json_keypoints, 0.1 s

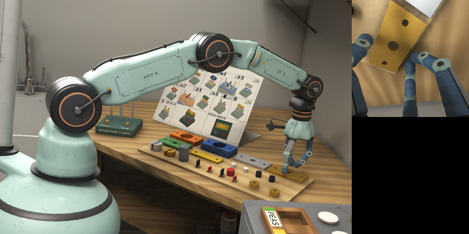R 575 -338 42, 1 -1 -100, 100 0 1, 43, tips 0 -71 147, 7 4 147, -7 4 147. Base. Camera -626 -762 558, 76 57 -31, 62 -78 7
{"arm": {"points": [574.4, -337.5, 162.5, 543.9, -338.4, 42.3, 606.7, -338.2, 42.7], "thumb": [0.0, -71.0, 146.9], "index": [7.5, 4.2, 147.0], "middle": [-7.5, 4.2, 147.0]}, "base": [0.0, 0.0, 0.000]}

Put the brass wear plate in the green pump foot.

{"arm": {"points": [573.0, -337.6, 149.5, 543.3, -338.5, 29.1, 605.4, -338.3, 29.8], "index": [6.9, 4.0, 146.8], "middle": [-6.9, 4.0, 146.8]}, "base": [-0.1, -0.2, 0.000]}
